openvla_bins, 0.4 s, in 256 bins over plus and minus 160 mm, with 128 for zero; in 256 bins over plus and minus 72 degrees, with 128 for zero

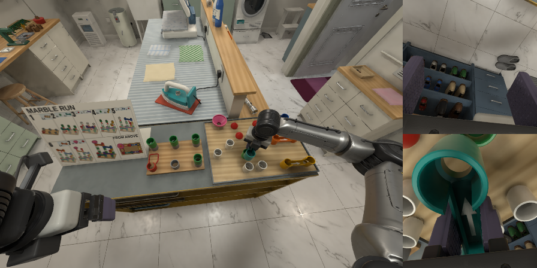R 234 54 618, 0 54 84, 90 37 -24, 23. L -238 170 267, 0 54 84, 95 -26 17, 94. Base. Head -18 57. Camera 656, 0 -54 -84

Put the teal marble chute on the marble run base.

53 127 120 128 96 79 0 128 128 128 128 128 128 255 128 128 128 128 128
